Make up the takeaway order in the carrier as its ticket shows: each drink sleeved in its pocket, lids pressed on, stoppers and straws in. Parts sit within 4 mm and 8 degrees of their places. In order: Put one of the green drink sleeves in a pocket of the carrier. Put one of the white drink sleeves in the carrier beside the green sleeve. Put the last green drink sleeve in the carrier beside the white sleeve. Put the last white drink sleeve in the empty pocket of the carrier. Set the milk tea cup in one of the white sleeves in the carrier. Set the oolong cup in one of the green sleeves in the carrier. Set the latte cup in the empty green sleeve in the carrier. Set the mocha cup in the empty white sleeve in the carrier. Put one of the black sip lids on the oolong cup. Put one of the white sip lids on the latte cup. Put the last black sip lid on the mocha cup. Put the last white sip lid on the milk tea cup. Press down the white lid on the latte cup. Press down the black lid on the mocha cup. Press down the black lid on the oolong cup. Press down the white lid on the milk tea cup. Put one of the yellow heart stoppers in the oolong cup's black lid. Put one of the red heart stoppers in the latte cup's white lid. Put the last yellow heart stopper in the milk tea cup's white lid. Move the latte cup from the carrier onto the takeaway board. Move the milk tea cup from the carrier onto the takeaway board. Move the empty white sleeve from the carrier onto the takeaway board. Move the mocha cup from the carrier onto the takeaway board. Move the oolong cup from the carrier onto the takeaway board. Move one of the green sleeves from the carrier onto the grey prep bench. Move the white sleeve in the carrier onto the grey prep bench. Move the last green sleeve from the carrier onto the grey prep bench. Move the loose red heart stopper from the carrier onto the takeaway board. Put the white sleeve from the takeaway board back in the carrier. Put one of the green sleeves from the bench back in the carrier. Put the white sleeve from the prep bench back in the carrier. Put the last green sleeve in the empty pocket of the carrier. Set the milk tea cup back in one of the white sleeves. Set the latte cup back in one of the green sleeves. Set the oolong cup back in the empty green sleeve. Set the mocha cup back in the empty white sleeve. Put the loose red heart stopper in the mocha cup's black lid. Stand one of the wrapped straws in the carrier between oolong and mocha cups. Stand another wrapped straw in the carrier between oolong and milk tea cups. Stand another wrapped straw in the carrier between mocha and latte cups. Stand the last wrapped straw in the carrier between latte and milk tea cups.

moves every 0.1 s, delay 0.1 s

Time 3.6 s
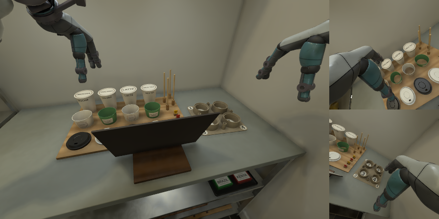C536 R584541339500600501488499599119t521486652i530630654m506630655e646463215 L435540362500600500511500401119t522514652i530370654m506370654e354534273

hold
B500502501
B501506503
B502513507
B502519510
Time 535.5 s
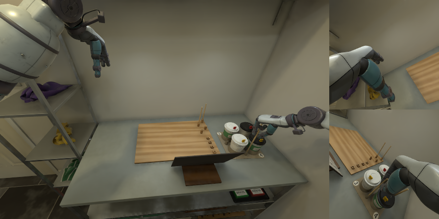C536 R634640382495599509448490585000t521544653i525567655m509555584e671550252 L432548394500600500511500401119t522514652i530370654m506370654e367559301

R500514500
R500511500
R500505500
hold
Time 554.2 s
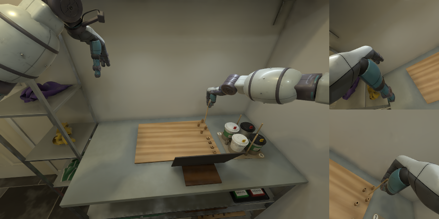C536 R579624437499599510483490598000t521545653i525567655m509554580e636538312 L432548394500600500511500401119t522514652i530370654m506370654e367559301

R532483466499481500500t501507498i501493498e532498462
R531482467499481500500t501508498i501492497e530503462
R531483466499482501500t502508498e527507463
R531482466499482501500
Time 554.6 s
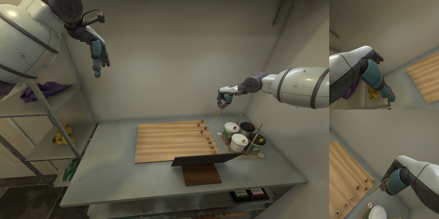C536 R592616422497599510457490590000t521545653i525567655m509556579e651537295 L432548394500600500511500401119t522514652i530370654m506370654e367559301

R532482467499482501500m500500499
R531486467499482500500
R526490473499484500500
R520496479499488501500
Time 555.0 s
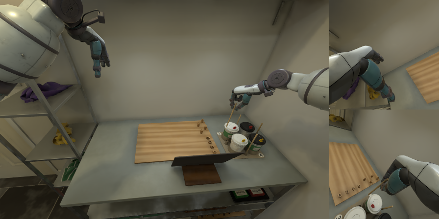C536 R605609408495599509435490576000t521545653i525567654m509556578e660542281 L432548394500600500511500401119t522514652i530370654m506370654e367559301

R513504487498492500500
R507508493498496500500
R502506498t501507498i501493498
Rt501504499i500496499m500500501
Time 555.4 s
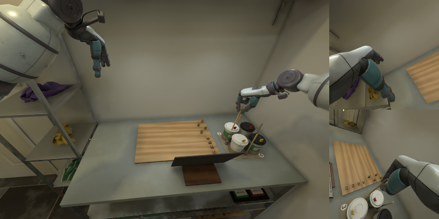C536 R610611403494600507428490569000t521545653i525567654m509556578e663544275 L432548394500600500511500401119t522514652i530370654m506370654e367559301

R500500500t501503499i500497499m500499503
Rm500499504
hold
Rm500500502
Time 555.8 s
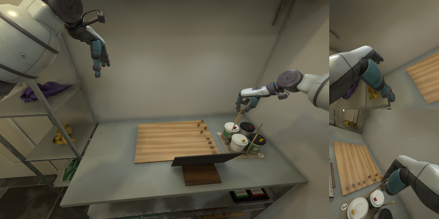C536 R610611403493600507428491569000t521545653i525568655m509555582e663544276 L432548394500600500511500401119t522514652i530370654m506370654e367559301

hold
hold
R500509501
R500517502500500499500
R500521502
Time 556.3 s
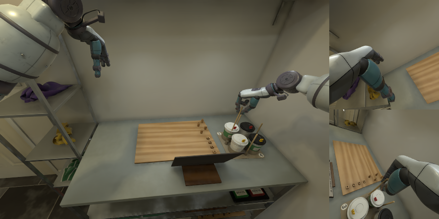C536 R610614403494600507428491569000t521545653i525568655m509555583e663544276 L432548394500600500511500401119t522514652i530370654m506370654e367559301

R500521503e497500507
R500529501
R499536500
R500535499m500500501
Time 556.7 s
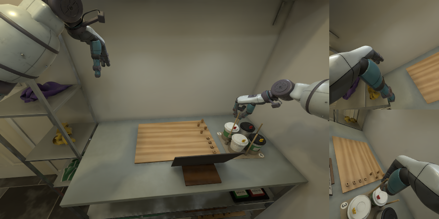C536 R610625404494600506428491569000t521545653i525568655m509555583e661545278 L432548394500600500511500401119t522514652i530370654m506370654e367559301

R501526500
R501514500
hold
R499500500
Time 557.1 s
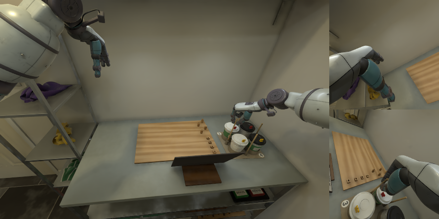C536 R610635404494600507428491569000t521545653i525568655m509555584e660549280 L432548394500600500511500401119t522514652i530370654m506370654e367559301

hold
hold
hold
R499502501
R499504501
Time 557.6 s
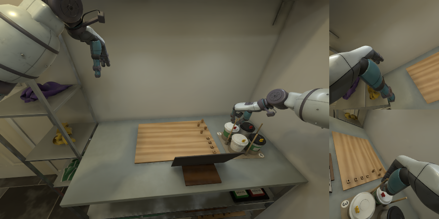C536 R610635404494600507428491569000t521545653i525568655m509555584e660549280 L432548394500600500511500401119t522514652i530370654m506370654e367559301

R499506501
R499507500
R500509500
R500511500
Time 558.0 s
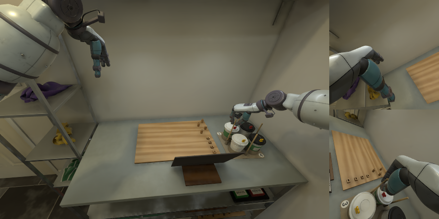C536 R610637404494600507428491569000t521545653i525568655m509555584e660550281 L432548394500600500511500401119t522514652i530370654m506370654e367559301

R500514500
R500515500
R500513500e498501504
R500510500
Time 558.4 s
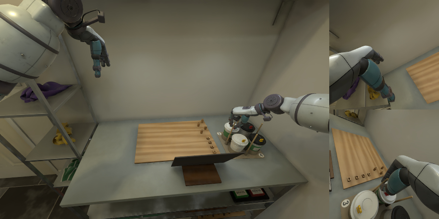C536 R610643404494600507428491569000t521545653i525568655m509555584e659552283 L432548394500600500511500401119t522514652i530370654m506370654e367559301

R500505500
R500502500
hold
hold
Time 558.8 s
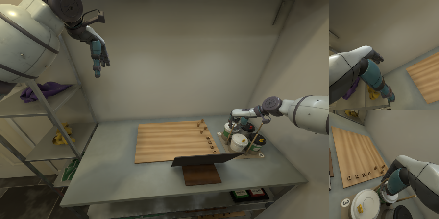C536 R610646404494600507428491569000t521545653i525568655m509555584e659552283 L432548394500600500511500401119t522514652i530370654m506370654e367559301

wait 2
Rt501503500i500497500
R500501500t500501500i500499500
Rt500499500i500500499
R500499500i500501499
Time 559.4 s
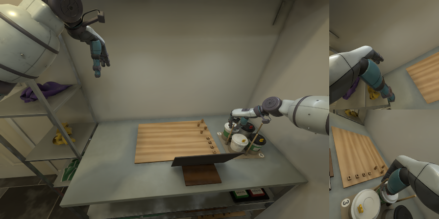C536 R610646404494600507428491569000t521544653i525568655m509555584e659552283 L432548394500600500511500401119t522514652i530370654m506370654e367559301

R500490500t500499500
R500479500t500499500i500502500
R500465500t500497500i499503500
R501455498t500493500i499509500m500500503
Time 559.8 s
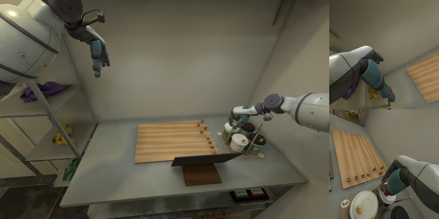C536 R610640404494600507428491569000t521543653i525570654m509555584e659551282 L432548394500600500511500401119t522514652i530370654m506370654e367559301

R504452491t500490500i498511500e508486484
R508455483499499500500t500488500i498513500m499501504e510487478
R514465472t500488500i498512500m499500503
R519478462t500488500i498512500m500500503
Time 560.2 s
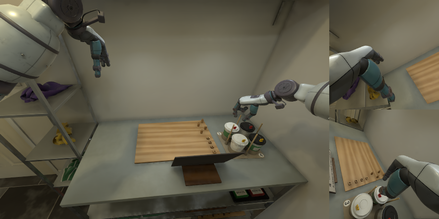C536 R612620399495600507428491568017t521531653i523583654m509556588e663546275 L432548394500600500511500401119t522514652i530370654m506370654e367559301

R522487457t501488500i499511500m500500503
R521491458t500488500i499511500
R516494467t500488500i499511500m500500502
R511496478t500489500i500511500m500499502
